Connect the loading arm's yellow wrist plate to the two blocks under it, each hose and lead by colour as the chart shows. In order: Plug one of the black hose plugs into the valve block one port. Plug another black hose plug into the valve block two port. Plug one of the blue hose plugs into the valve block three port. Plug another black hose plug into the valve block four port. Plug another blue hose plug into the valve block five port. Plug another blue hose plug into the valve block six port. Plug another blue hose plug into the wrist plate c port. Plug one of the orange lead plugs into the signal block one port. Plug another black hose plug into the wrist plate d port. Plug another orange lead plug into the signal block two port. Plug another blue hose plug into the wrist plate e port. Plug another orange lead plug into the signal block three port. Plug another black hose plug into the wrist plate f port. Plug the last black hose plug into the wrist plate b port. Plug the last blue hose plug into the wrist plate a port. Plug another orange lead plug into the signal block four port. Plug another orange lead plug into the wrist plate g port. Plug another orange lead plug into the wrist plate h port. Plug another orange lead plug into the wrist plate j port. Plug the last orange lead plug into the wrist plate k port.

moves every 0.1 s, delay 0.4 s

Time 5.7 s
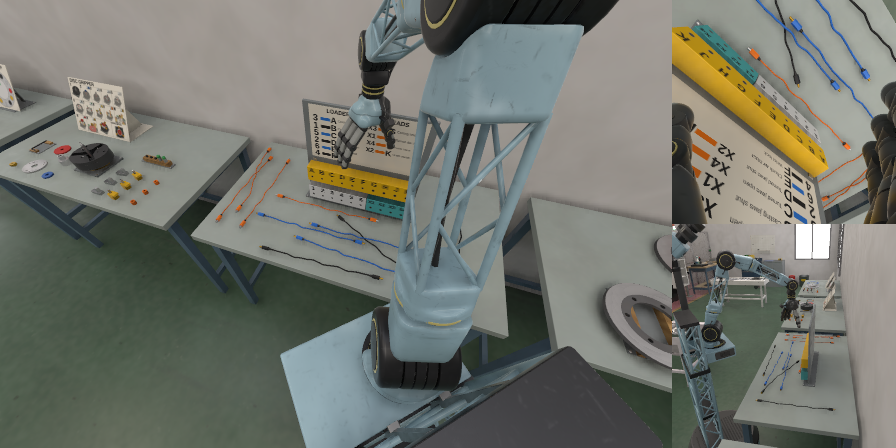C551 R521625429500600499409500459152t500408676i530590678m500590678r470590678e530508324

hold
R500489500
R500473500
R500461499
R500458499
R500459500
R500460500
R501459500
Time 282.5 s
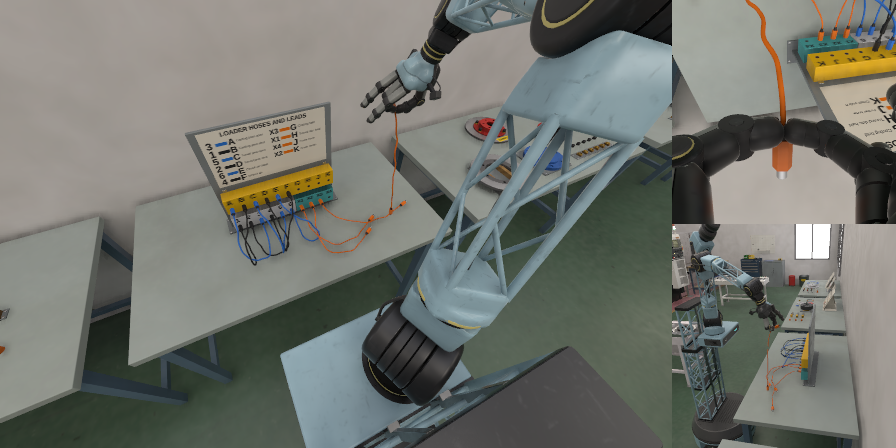C551 R543603449469593521409478465000t500488659i530594677m500509662r470594677e557511322

hold
R494499486e497495487
R488498471e494490473
R484496463e487488467
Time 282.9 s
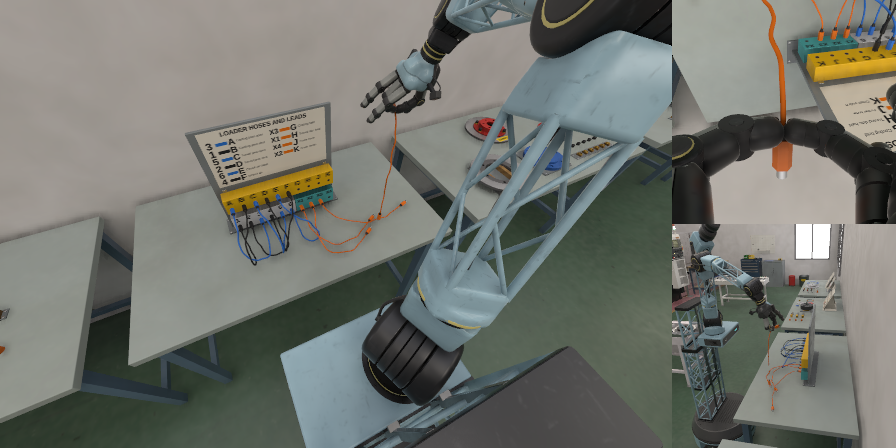C551 R543603449469593521409478465000t500488659i530594677m500509662r470594677e557511322

R484497463
R485499466t500513491i500500499m500478485
R485498466t500516489m500475482
R485497466m500473480
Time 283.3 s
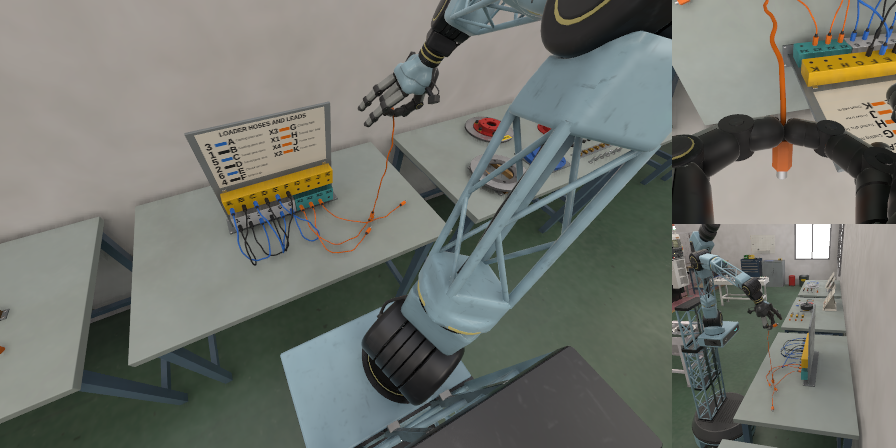C551 R539603440469593522409478465000t500488659i530594677m500510662r470594677e554508314

R490499476m500475482
R495500490t500517488m500472479
Rt500518487m500471478
Rt500515489i500497502m500475482r500497501
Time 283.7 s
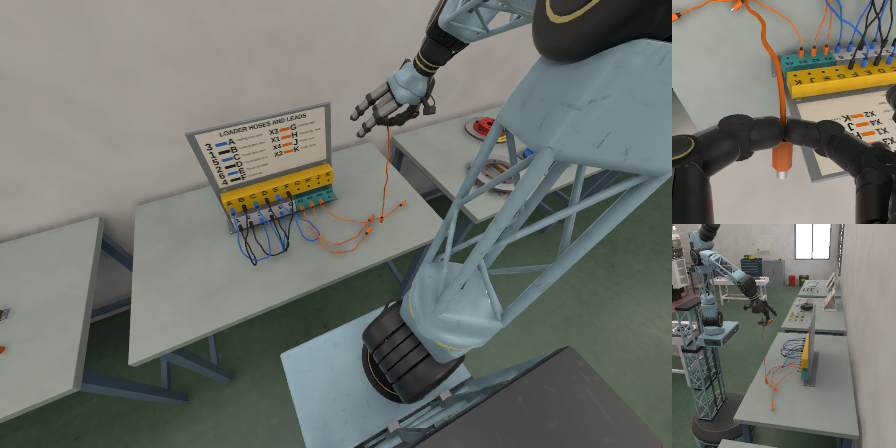C551 R533602425469593522409478466000t500488659i530594676m500510662r470594677e540503301

Rt500512492i500496502m500480487
Rt500511493i500498501m500481488
Ri500501500r500500499
Rr500502499
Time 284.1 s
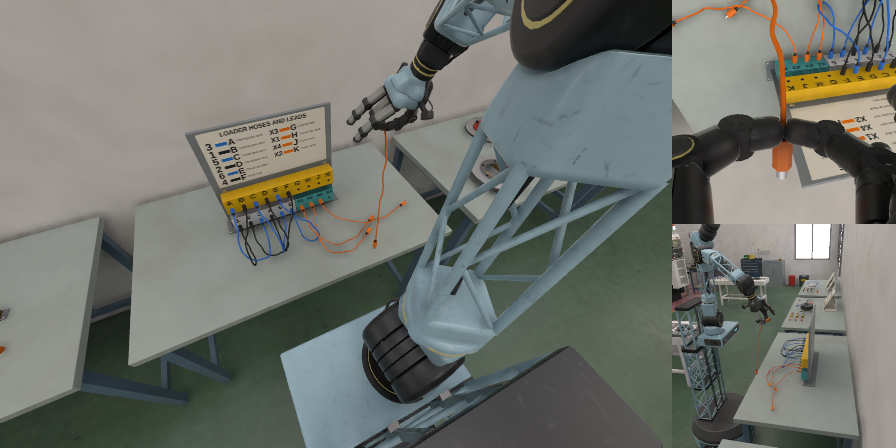C551 R531602423469593521409478465000t500488659i530594676m500510662r470594677e537503298

hold
hold
hold
Ri500501499
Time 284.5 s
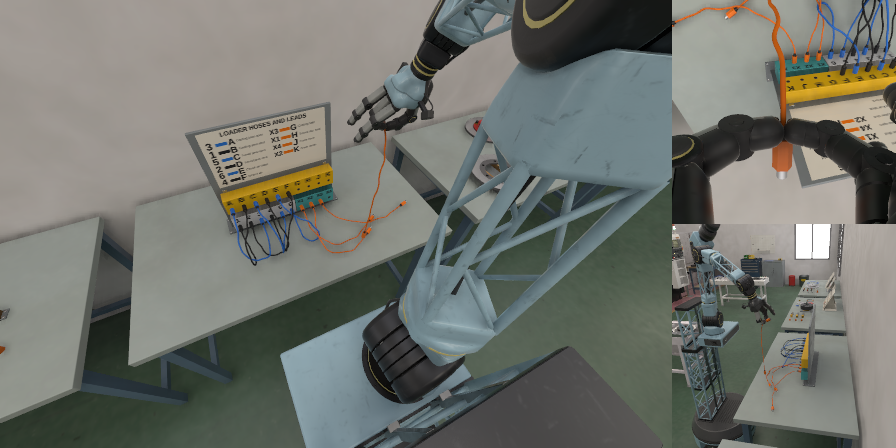C551 R531602423469593521409478465000t500488659i530592677m500509662r470592677e538503299

hold
R500499500
hold
hold
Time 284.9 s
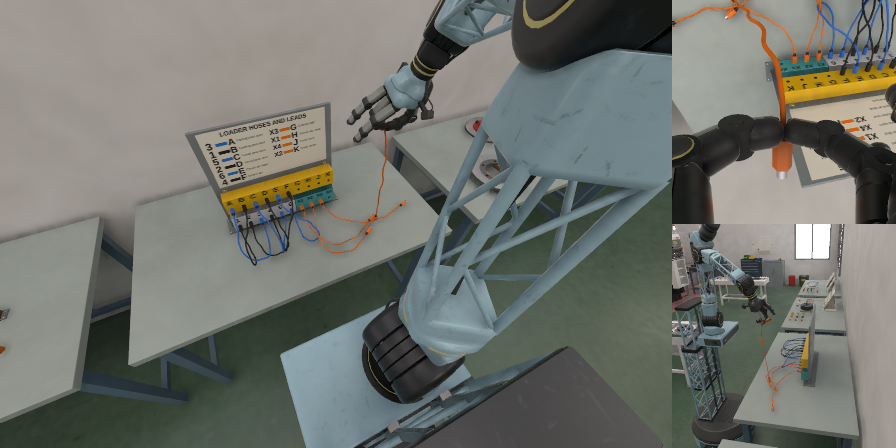C551 R531602423469593521409478465000t500488659i530593677m500509662r470594676e538503299

R500499499
hold
hold
R501499500
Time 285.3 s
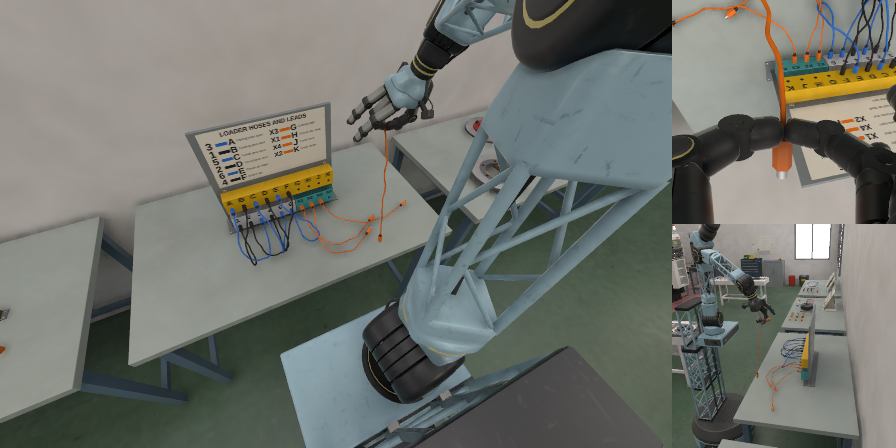C551 R531602423469593521409478465000t500488659i530594676m500509662r470594676e538503299

hold
R500498500
R499498499501500500500
Re501500498
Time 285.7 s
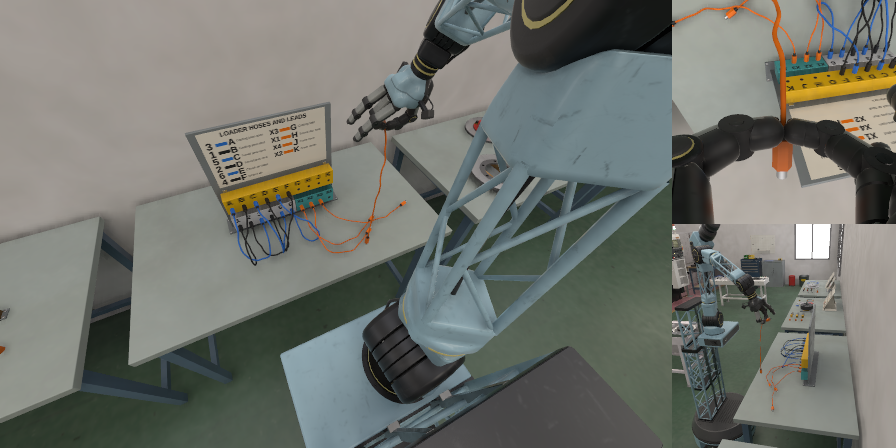C551 R531602423469593521409478465000t500488659i530594676m500509662r470594676e537503299

R500499499
hold
R501498500
R499498500
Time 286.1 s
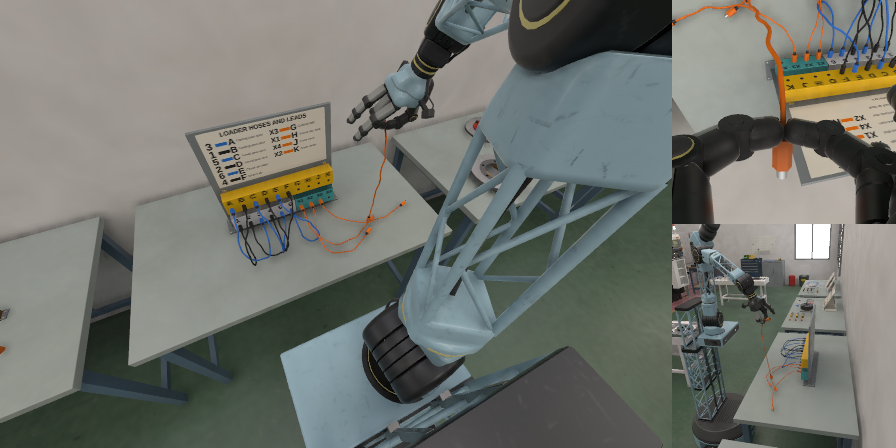C551 R531601422469593522409478465000t500488659i530594676m500509662r470594676e537503298

R500498500
R500498500e502500498
R500498499501500500500e502500497
R500498499e501500497
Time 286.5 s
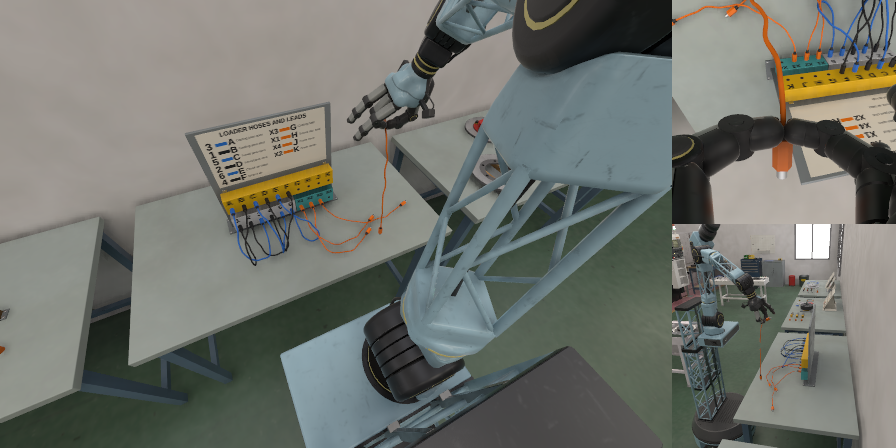C551 R532600422469593522409478465000t500488659i530594676m500509662r470594676e537503298

R500498499
R500498500
R500498500
R500498499e502500498
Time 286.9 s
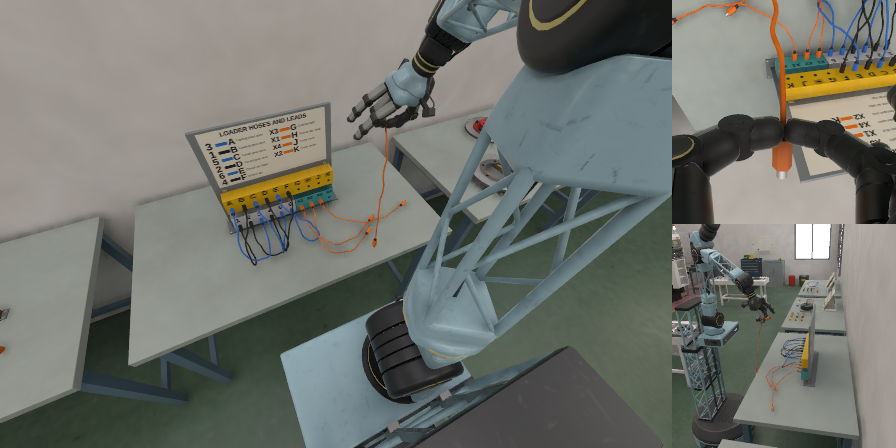C551 R532600422469592523409478465000t500488659i530594676m500509662r470594676e538503297

R500498499e502500498
R501498500501500500500e501500498
R499498500e499499498
R500498499e499500498
